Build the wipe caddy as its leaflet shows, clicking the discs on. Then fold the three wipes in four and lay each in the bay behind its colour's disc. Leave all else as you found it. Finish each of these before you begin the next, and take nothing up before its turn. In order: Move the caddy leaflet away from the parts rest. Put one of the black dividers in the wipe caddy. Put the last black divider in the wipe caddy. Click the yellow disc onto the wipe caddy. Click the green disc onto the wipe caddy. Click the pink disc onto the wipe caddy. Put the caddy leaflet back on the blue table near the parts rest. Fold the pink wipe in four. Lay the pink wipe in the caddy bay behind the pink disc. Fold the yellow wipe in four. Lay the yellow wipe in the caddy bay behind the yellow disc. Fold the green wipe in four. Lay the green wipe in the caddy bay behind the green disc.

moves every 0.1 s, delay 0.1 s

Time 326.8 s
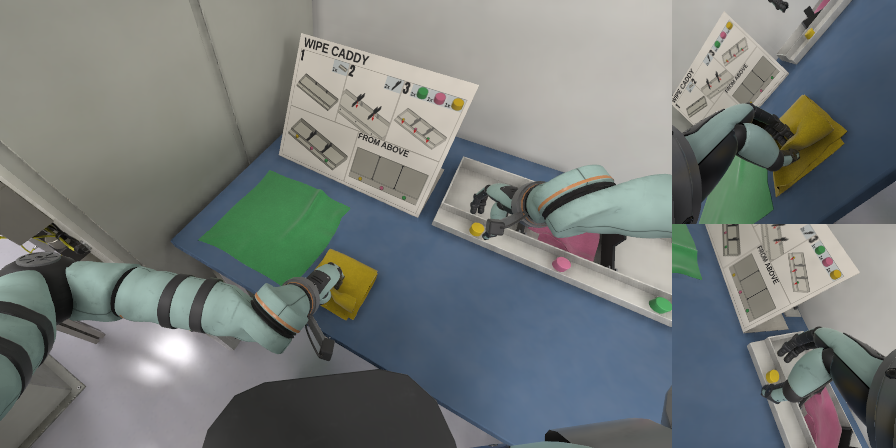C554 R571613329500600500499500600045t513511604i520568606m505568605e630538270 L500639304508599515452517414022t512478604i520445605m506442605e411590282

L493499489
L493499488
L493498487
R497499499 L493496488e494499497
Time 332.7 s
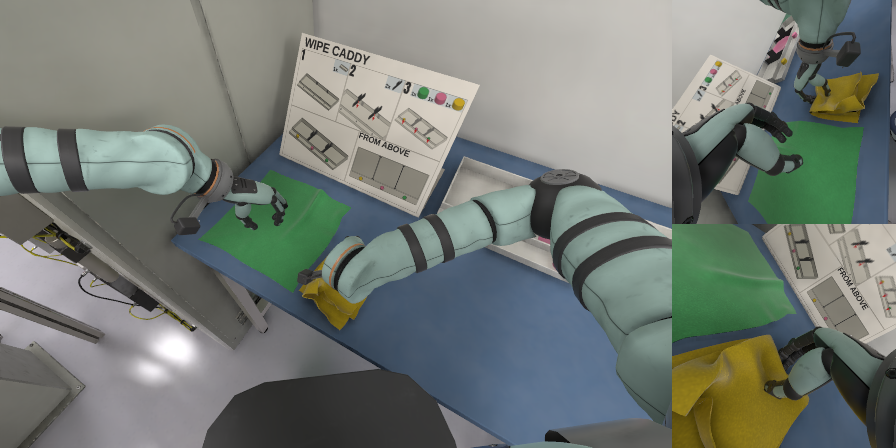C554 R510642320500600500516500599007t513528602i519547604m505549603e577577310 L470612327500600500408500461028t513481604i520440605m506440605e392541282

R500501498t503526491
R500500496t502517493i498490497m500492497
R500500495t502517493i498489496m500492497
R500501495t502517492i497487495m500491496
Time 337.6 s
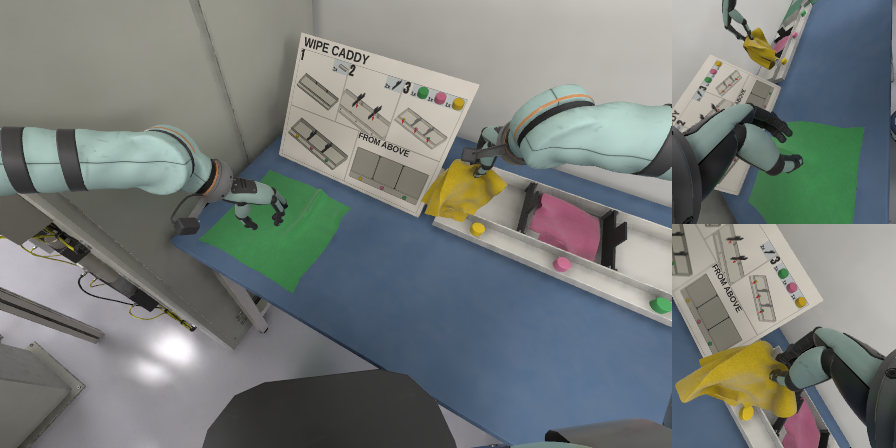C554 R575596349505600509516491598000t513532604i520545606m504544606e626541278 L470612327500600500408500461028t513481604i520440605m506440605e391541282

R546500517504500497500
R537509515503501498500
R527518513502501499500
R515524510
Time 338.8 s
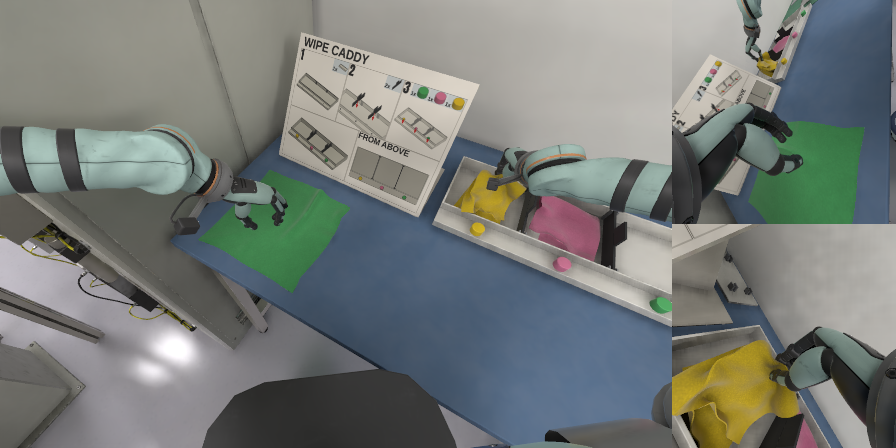C554 R597625368514596523515474596000t513532604i520545606m504544606e626557279 L470612327500600500408500461028t513481604i520440605m506440605e391541282

R508521514507500497500
R506518512504500498500
R506516511
R505514509
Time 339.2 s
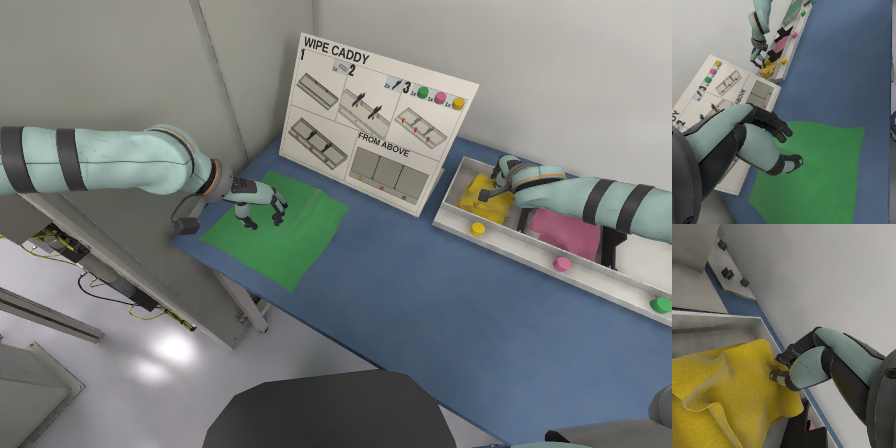C554 R601635375517594529514468594000t513532604i520545606m504544606e623565282 L470612327500600500408500461028t513481604i520440605m506440605e391541282

R504511507
R502505504
R500500500501500499500
hold
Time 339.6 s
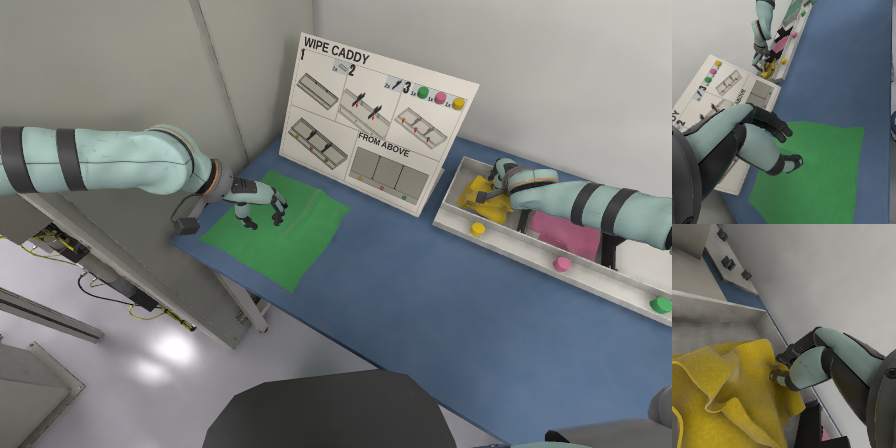C554 R602637376518594530514468594000t513532604i520545606m504544606e621568283 L470612327500600500408500461028t513481604i520440605m506440605e391541282

hold
R499498499
hold
R499498499
R498498499
hold
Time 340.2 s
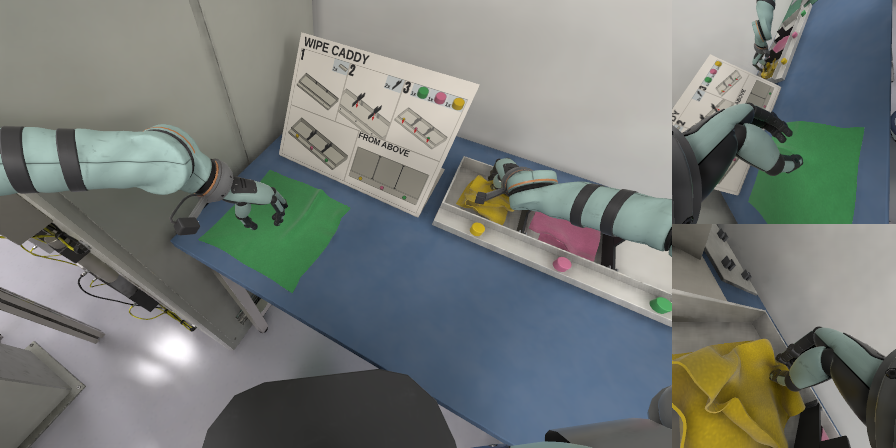C554 R601637376518594530514467594000t513532604i520545606m504544606e621568283 L470612327500600500408500461028t513481604i520440605m506440605e391541282

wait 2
Rt501512495i498491496m501494496
Rt500501499i500503500m501505499
Rt499487501i501515500m501516500
Rt499482501i500518499m500520500
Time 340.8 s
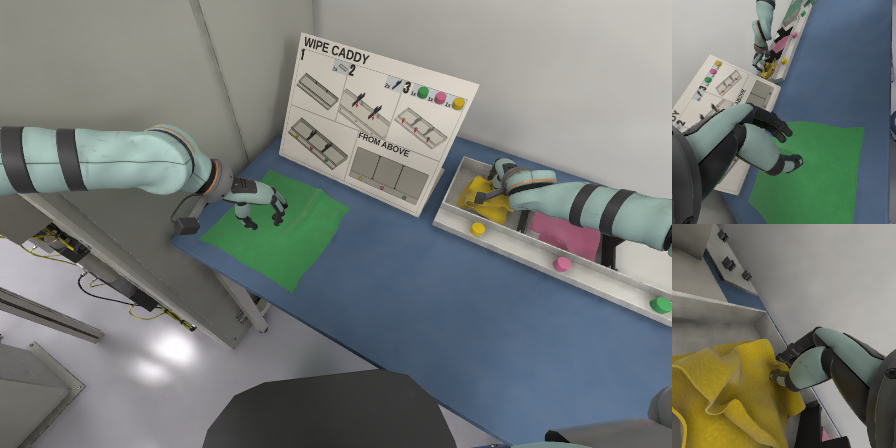C554 R601637377518594530514467594005t513531604i520548606m505549605e621568283 L470612327500600500408500461028t513481604i520440605m506440605e391541282

Rt499482501i500517499
Rt500490500
hold
Ri500501500
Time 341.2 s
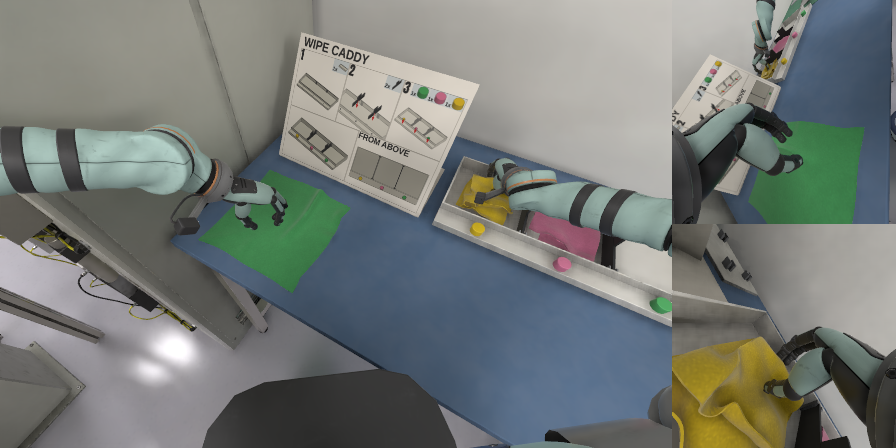C554 R601637377518594530514467594037t512514605i520564605m505564605e621568283 L470612327500600500408500461028t513481604i520440605m506440605e391541282

hold
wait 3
R499499498
R498499497
R498498496
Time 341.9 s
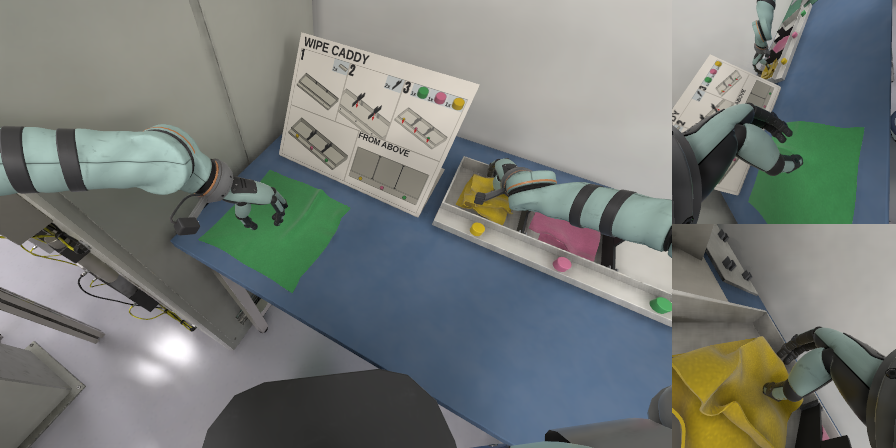C554 R601638376518594530514467594038t513514604i520565605m505565605e621569283 L470612327500600500408500461028t513481604i520440605m506440605e391541282

R498497496
R498492496
R498483496
R496476495500500501500e505482499
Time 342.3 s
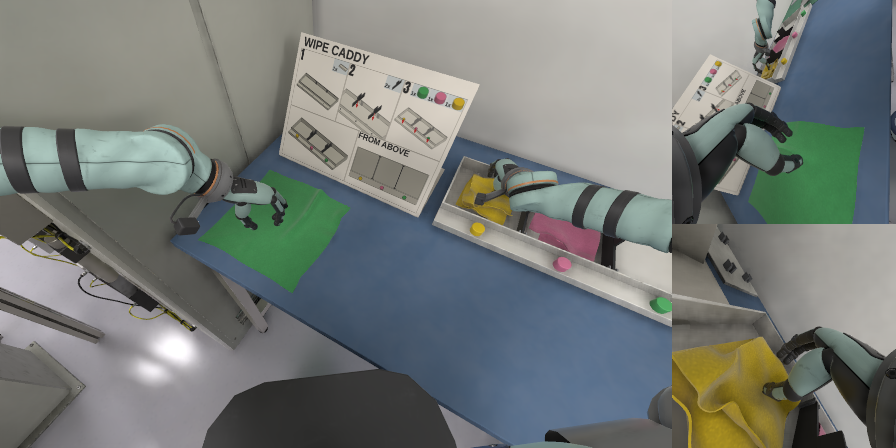C554 R600633374517594530514467593038t513514604i520564605m505565605e622566282 L470612327500600500408500461028t513481604i520440605m506440605e391541282

R496472494499500501500e505480499
R493471488497498502500e507478495
R488473479493496505500
R486475474491495507500
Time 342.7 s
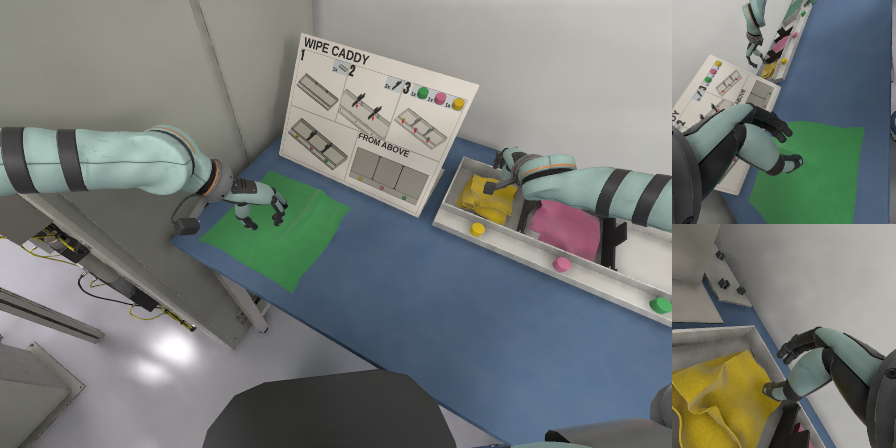C554 R597623369513596526512473595038t513514604i520564605m505565605e626556279 L470612327500600500408500461028t513481604i520440605m506440605e391541282

R485479474491495508500
R487484478492495507500
R491488484494496505500
R494492490
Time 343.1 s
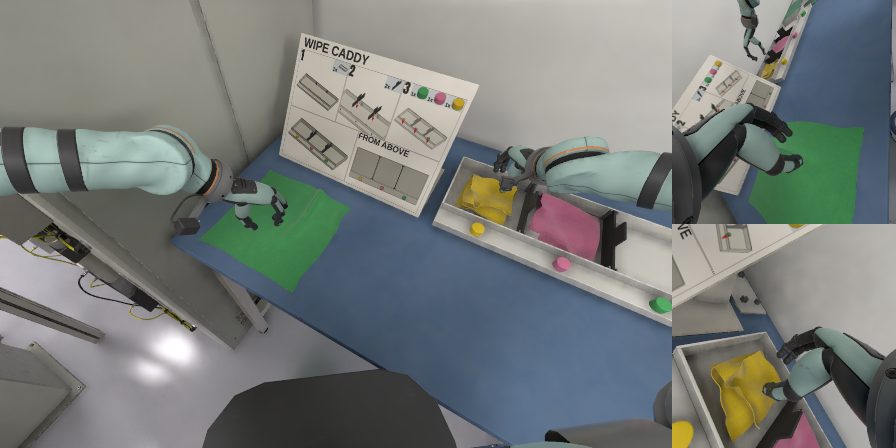C554 R592616360502599516508484598038t513514604i520564605m505565605e629547274 L470612327500600500408500461028t513481604i520440605m506440605e391541282

R498497496498500501500
R499499498
hold
hold
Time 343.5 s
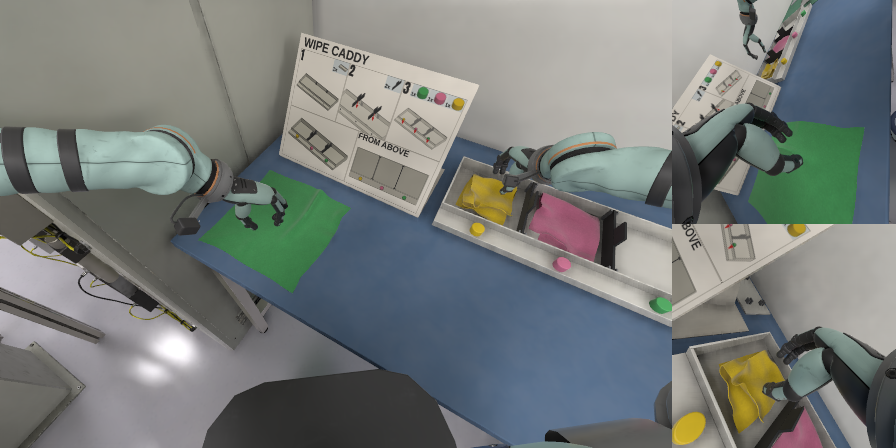C554 R591616359501599514508486599038t513514604i520564605m505565605e629546274 L470612327500600500408500461028t513481604i520440605m506440605e391541282

R504507499495503502500t500505500i500495500m500495500
R509518499490506504500
R513527499485509505500t500501500i500499500m501500500
R515532499483510505500t500508499i500497499m500497499
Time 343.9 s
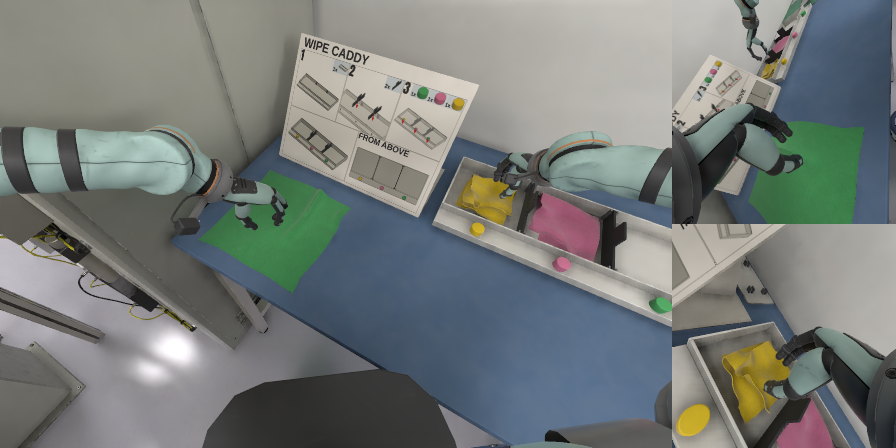C554 R595624358497600499517501599031t513517604i520560605m505561605e627549277 L470612327500600500408500461028t513481604i520440605m506440605e391541282

R512532498486508504500t500502500i500499500m500499500
R507527498492505503500t500506499i500496499m500496499
R503520498497503501500t501512497i499493499m500493498
R501514498499501500500t500498500i500501500m500500501
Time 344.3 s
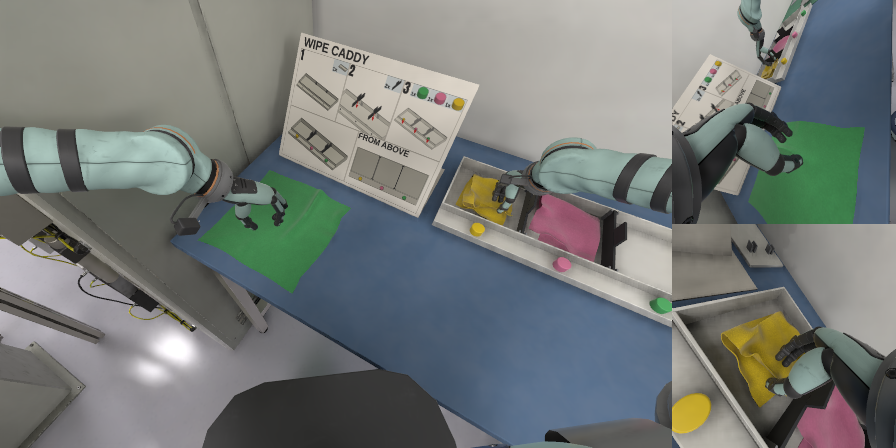C554 R598637357491599485525516596022t513523604i520557605m505558604e624555281 L470612327500600500408500461028t513481604i520440605m506440605e391541282

R499506499t500496501m500502501
R499500499
Ri501503501
hold
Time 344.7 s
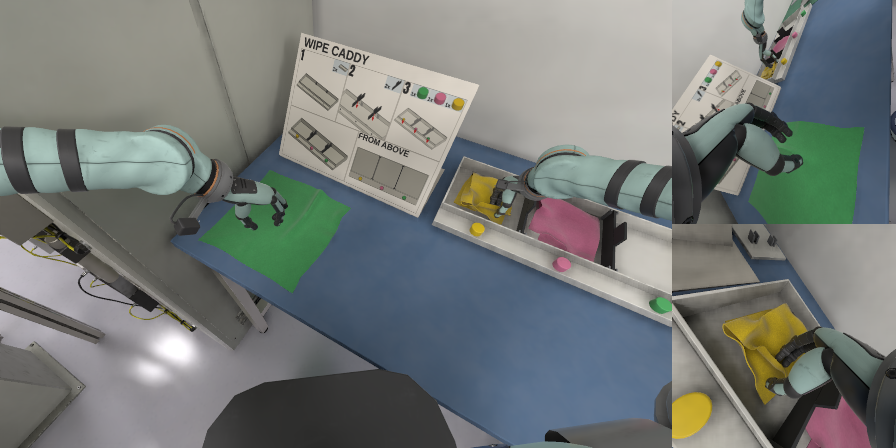C554 R598639358491599485525517595028t513520605i520560606m505560605e624556282 L470612327500600500408500461028t513481604i520440605m506440605e391541282

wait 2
Ri500501500
Rt500503500i500497500m500497500
R499499499t500506500i500494500m500495500
Rt500505500m500495500
Rt500505500i500494500m500495500
Rt500504500i499494500m500495500
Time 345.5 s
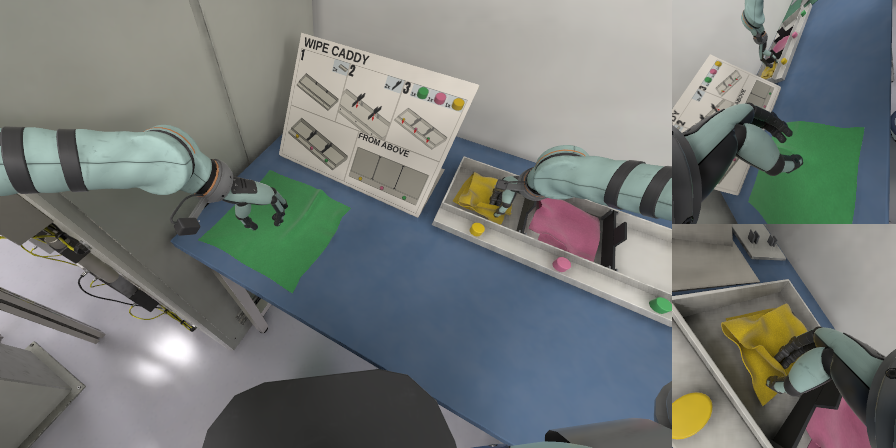C554 R598639358491599485525517595017t513525605i520554606m505555605e624556282 L470612327500600500408500461028t513481604i520440605m506440605e391541282

Rt500504500i500494500m500495500
Rt500504500i500494500m500495500
Rt500505500i500494500m500495500
Rt500505500i500493500m500495500
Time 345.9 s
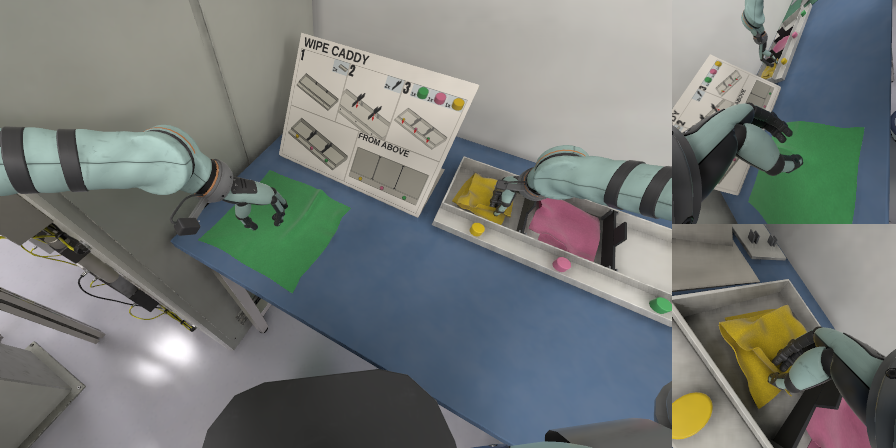C554 R598639358491599485525517595008t513529605i520548606m505550605e624557282 L470612327500600500408500461028t513481604i520440605m506440605e391541282

Rt500505500i500493499m500495500
Rt500505500i500493498m500495500
R499499499t500505500i499494498m500494500
Rt500506500m500494500
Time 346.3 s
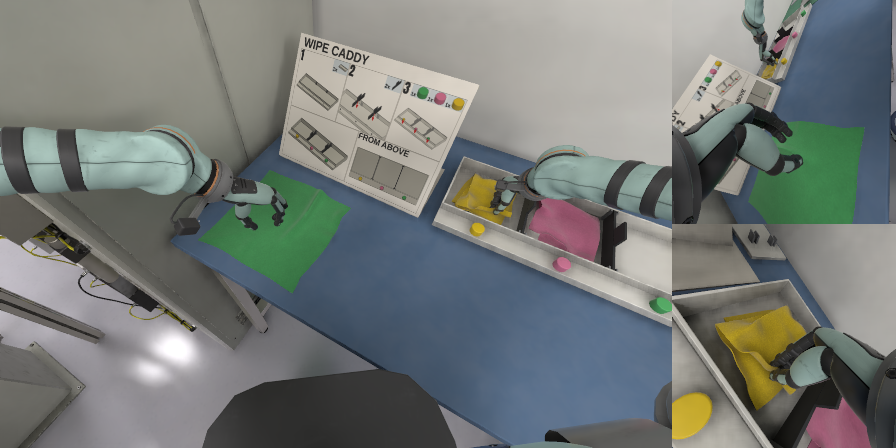C554 R598639358491599485525517595000t513532605i521542605m505544606e624557282 L470612327500600500408500461028t513481604i520440605m506440605e391541282

R499500499t500507499m500494499
Rt500510497m499496497
R500500499t501516495i497494498m499493496
R500501499t501520493i497492497m499491495
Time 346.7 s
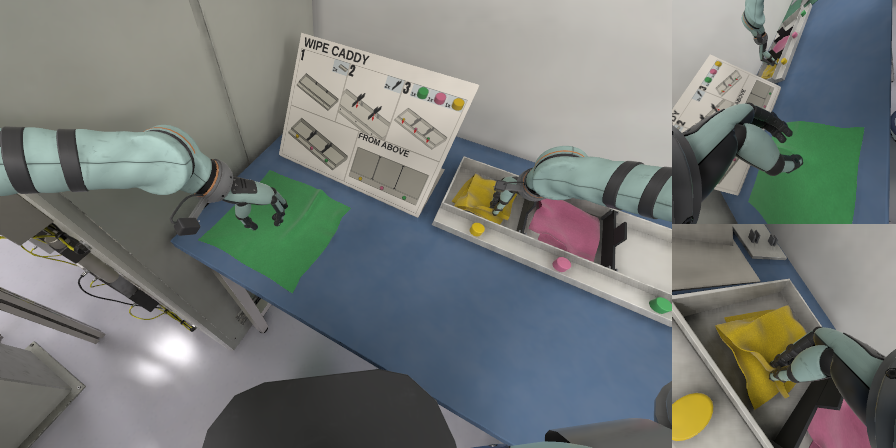C554 R598639358492599485525517595000t513533606i521541605m506542606e624557282 L470612327500600500408500461028t513481604i520440605m506440605e391541282

Rm499491495
R499500498
hold
R498500496m498491496
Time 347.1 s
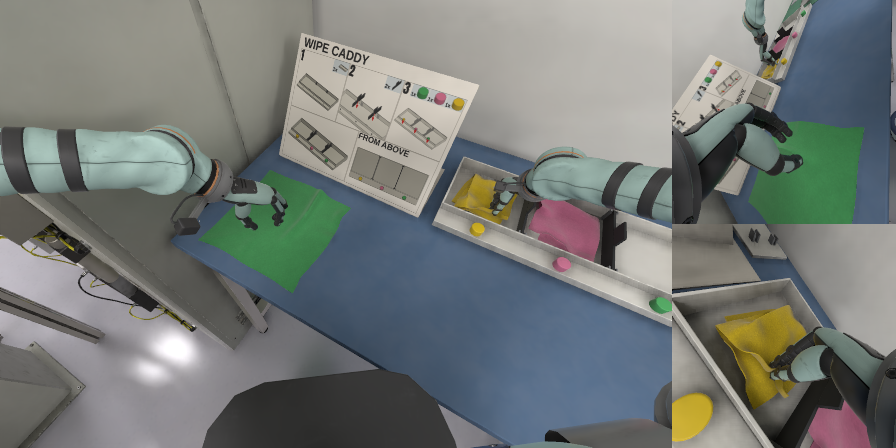C554 R598640358491599485525517596000t512534606i521540605m506542606e624557282 L470612327500600500408500461028t513481604i520440605m506440605e391541282

R496500492t502519493
R495500490
R494501489
R495501490m497491495
